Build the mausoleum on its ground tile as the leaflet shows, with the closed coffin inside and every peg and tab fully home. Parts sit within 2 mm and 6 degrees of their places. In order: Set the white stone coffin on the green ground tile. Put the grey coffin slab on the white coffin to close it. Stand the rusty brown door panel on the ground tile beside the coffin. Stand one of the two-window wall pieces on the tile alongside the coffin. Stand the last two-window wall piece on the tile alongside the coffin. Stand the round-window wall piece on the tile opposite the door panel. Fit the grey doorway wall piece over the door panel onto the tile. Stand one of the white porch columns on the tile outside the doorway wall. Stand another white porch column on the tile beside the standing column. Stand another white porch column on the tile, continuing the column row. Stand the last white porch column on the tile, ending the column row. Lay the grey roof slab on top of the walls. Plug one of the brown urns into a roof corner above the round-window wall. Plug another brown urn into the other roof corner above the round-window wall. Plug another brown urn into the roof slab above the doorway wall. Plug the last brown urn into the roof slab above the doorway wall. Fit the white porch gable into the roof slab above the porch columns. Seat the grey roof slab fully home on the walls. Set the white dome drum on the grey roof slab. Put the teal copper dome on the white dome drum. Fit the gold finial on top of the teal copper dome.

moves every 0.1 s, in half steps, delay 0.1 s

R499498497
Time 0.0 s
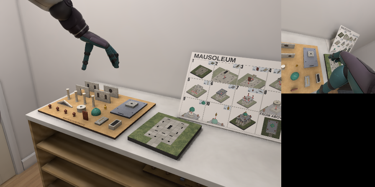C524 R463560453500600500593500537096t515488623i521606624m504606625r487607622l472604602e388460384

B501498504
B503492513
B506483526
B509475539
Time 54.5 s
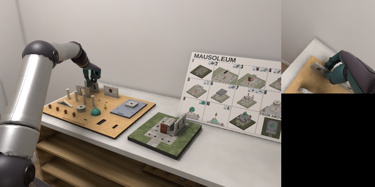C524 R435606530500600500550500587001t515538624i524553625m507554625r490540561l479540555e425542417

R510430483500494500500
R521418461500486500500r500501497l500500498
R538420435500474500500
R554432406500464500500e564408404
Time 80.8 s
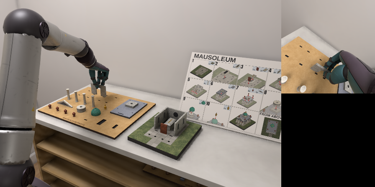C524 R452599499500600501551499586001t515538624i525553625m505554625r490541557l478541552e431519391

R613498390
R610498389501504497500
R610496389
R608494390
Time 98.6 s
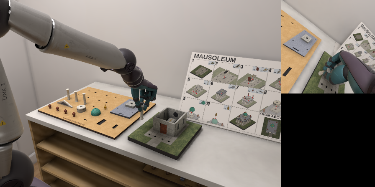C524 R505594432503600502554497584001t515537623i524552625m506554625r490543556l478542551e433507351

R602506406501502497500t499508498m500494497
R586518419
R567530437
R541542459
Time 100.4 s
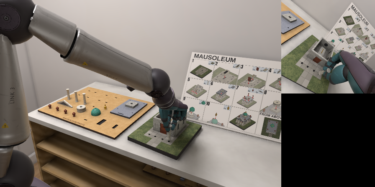C524 R527602413504600503555495583001t515537624i524552625m506554625r490543556l478542551e443508353

R501502502495500498500
R501504502
R501504502495500498500
R500504500497500499500
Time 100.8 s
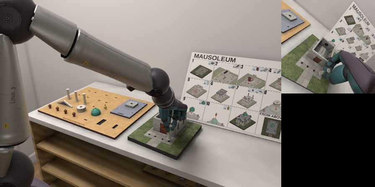C524 R527603413505600500555497584001t515537624i524552625m506554625r490543556l478542551e443508354

R500506500
R499506498
R499508498
R499508498
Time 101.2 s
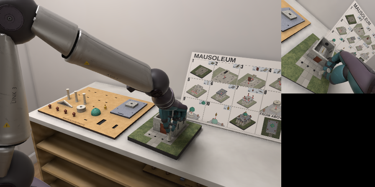C524 R527604413505600499555497583001t515537624i524552625m506554625r490543556l478542551e444508354

R499508498
R499508498
R499506498
hold
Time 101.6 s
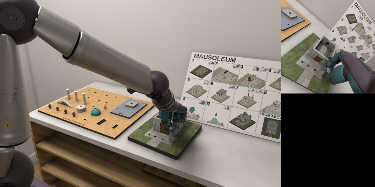C524 R527605413505600499555497583001t515537624i524552625m506554625r490543556l478542551e444509354

hold
Rt499507498i499497499m500496498
R499500498t500502499i500499499m500498499
Rt500499500i500501500m500501500
R499496498t500497500i500503500m500503500
R499478498t500495500i500505500m500505500
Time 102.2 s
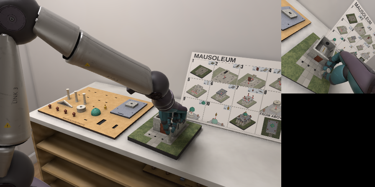C524 R527605413505600499555497583003t515536624i524553625m506555625r490543556l478542551e444509354

R496458502t500494500i501509500m500508500r500498504l501498502
R487442510t500497500i500508501m500506500r500499503l501497503
R471440523i500505501m500503500r500498506l500498505
R442454548r500500504
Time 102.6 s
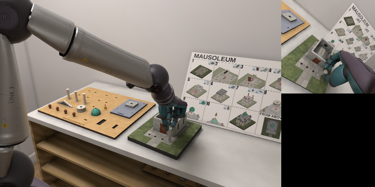C524 R525598415505600500555497583017t515531624i524562625m506563625r490541560l479539554e440508353

R418468569501498502500m500499500r500500504l500500502
R399484585r500500502l501500502
R389492594r500500502
R384496596501498502500r500500502l501500502
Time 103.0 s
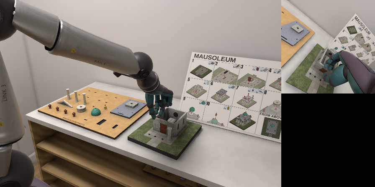C524 R514595424505600500554498584017t515531624i524563625m506562625r490541564l479539557e435507352

R382498597l500500502
R384498596501498502500r500499501
R385498598501498502500r500499501
R385498598501498502500
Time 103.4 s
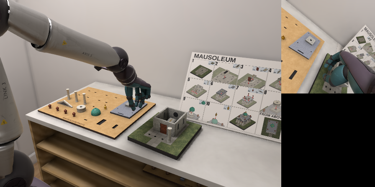C524 R495594440504600499554498584017t515531624i524563625m506562625r490541566l479539559e431506352

R383498598502498504500
R383498598
R383498598502498504500
R385498598501498502500
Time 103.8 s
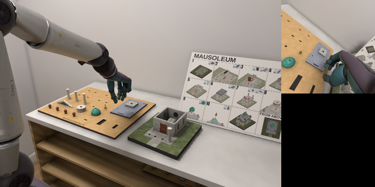C524 R477594455503600500552499585017t515531624i524563625m506562625r490540566l479539560e431507355

R385498598501498502500
R385498598501498502500
R383498598
R382498597501498502500
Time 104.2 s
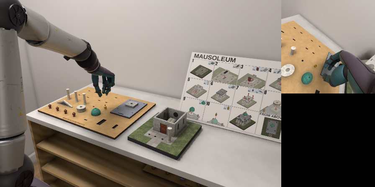C524 R458594471502600500551499586017t515531624i524563625m506562625r490540566l479539560e432508364

R384500596501498502500
R393508588
R407518578503498501500
R433530554
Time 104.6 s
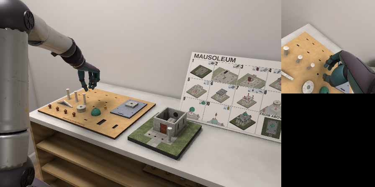C524 R439595487501600499551500586017t515531624i524563625m506562625r490540566l479539560e429513379

R459536532
R482530514501500502500
R493518503
hold
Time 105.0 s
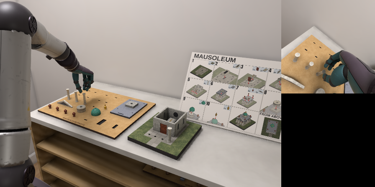C524 R433600492501600500550500586017t515531624i524563625m506562625r490540566l479539560e427515384

hold
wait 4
R503498497
hold
hold
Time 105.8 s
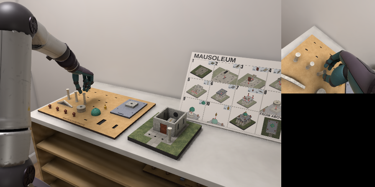C524 R433601492500600500550500586017t515531624i524563625m506562625r490540566l479539560e427515384

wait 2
R503510497t500498500i500502500m501503500
R503522497
R503532497m500502500
R503532497
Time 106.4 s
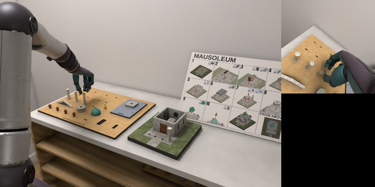C524 R434603491500600500550500586020t514529624i524564625m507565625r490540566l479539560e427515385

R501524497
hold
hold
hold
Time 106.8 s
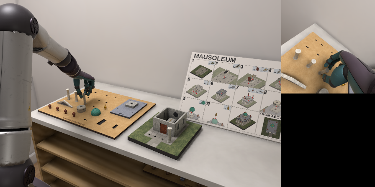C524 R434607491500600500550500586021t514529624i524564625m506565625r490540566l479539560e427516386

hold
Rt501505500i500495500m500495500
hold
Ri500494500m500495500
Rt500503500i500494500m500495500
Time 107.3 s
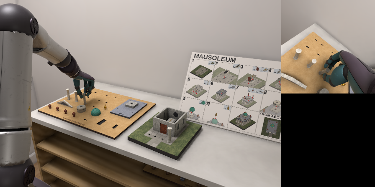C524 R434607491500600500550500586012t515533624i524560626m506561625r490540566l479539560e427516386

Rt500503501i500494500m500495500
Rt500503501i499494500m500495500
Rt500504500i499495500m500495500
Rt500503499i499498499m500499499
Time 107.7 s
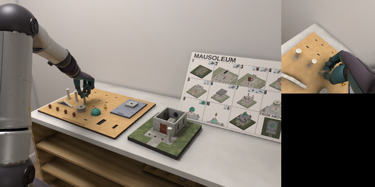C524 R434607491500600500550500586005t515535625i524554626m506556626r490540566l479539560e427516386

Rt501508497i499496498m500497498r500500499l500500499
Rt501514495i499494497m500495497r500500497l501500497
R500496496t501516495i498493497m500493497
R500488496t501514495i498493497r500500497l501501497
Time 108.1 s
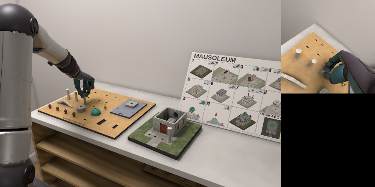C524 R434607491500600500550500586001t515538624i524552625m506555625r490540564l479539558e427516386

R502476495m499492496r500500497l501501497
R509458490r500500497
R522444480r500500497l500500498
R550442458
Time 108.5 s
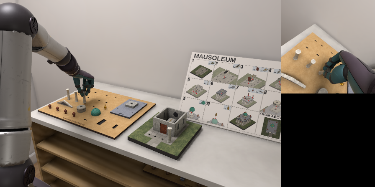C524 R434603491500600500550500586000t515538624i524552625m506555625r490540560l479540554e428515383

R575446434r500501497l500500498
R597462414502502499500
R605474404
R612488399501502497500r499501499l500501499
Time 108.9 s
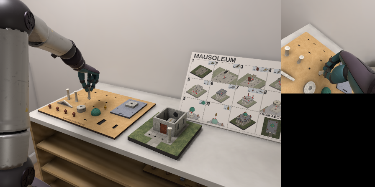C524 R446595481500600501551499586000t515538624i524552625m506555625r491541557l479540552e431510371

R614492399501502497500
R615496396
R615496396501504497500r500501499l500501499
R615498396
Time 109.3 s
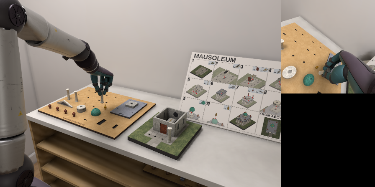C524 R464594466501600501551498586000t515538624i524552625m506555625r490542557l478541551e431507360

R613496397
R615496396
R615496396501502497500
R616498398
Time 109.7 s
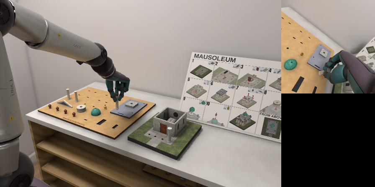C524 R479594452502600502553498585000t515538624i524552625m506555625r490542556l478542551e431507354

R614498399501504497500
R613498397
R615498396
R613498397501502497500
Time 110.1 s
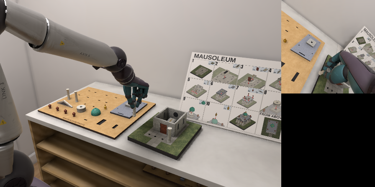C524 R498594437503600502554497584000t515538624i524552625m506555625r490542556l478542551e430506351

R611502402
R595516415501502497500
R576530432
R549544456
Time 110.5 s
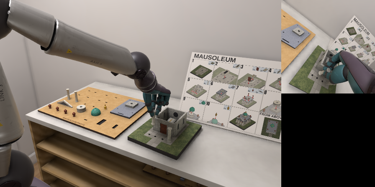C524 R517595420504600503555496583000t515538624i524552625m506555625r490542556l478542551e436507352

R526546474t500512496m500492496r500501500
R511536489
hold
R499506498
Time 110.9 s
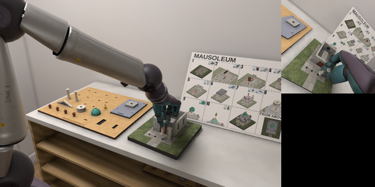C524 R522601416504600503555496583000t515538624i524552625m506555625r490543556l478542551e440508354

hold
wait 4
R498500501
R496500502i499495498
hold
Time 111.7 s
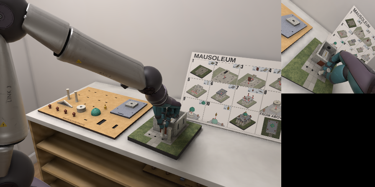C524 R522602416504600503555495583000t515538624i524552625m506555625r490543556l478542551e440508354

hold
R499498498t500510497i499496499
Rt500508497i499497499m499493496
hold
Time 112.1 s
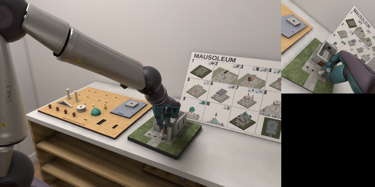C524 R521602417504600503555495583000t515538624i524552625m506555625r490543556l478542551e440508354

Rm500494497
R499502498499500498500
R499504498496500495500
R497504499494500496500
